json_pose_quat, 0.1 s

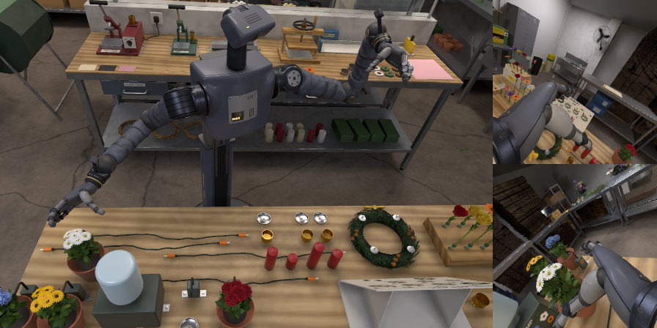R 213 -657 195, 94 -16 -31, -17 -99 0, 96, tips 15 -30 111, 21 124 111, 4 126 111, -13 127 108, -29 120 89. L 387 381 605, 48 -78 -40, -88 -44 -20, 96, tips 15 12 123, 21 -106 124, 4 -106 125, -13 -107 122, -28 -104 102. Base. Camera 993 -514 1114, -60 38 -71, 48 88 7
{"right": {"position": [0.213, -0.657, 0.195], "rotation": [0.048, 0.807, -0.069, 0.585], "gripper": 0.096, "thumb": [0.015, -0.030, 0.111], "index": [0.021, 0.124, 0.111], "middle": [0.004, 0.126, 0.111], "ring": [-0.013, 0.127, 0.108], "little": [-0.029, 0.120, 0.089]}, "left": {"position": [0.387, 0.381, 0.605], "rotation": [0.216, 0.681, -0.485, 0.504], "gripper": 0.096, "thumb": [0.015, 0.012, 0.123], "index": [0.021, -0.106, 0.124], "middle": [0.004, -0.106, 0.125], "ring": [-0.013, -0.107, 0.122], "little": [-0.028, -0.104, 0.102]}, "base": [0.000, 0.000, 0.000]}

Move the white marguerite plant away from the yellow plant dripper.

{"right": {"position": [0.212, -0.657, 0.159], "thumb": [0.015, -0.027, 0.113], "index": [0.021, 0.122, 0.113], "middle": [0.004, 0.125, 0.112], "little": [-0.029, 0.122, 0.087]}, "left": {"position": [0.387, 0.381, 0.606]}}
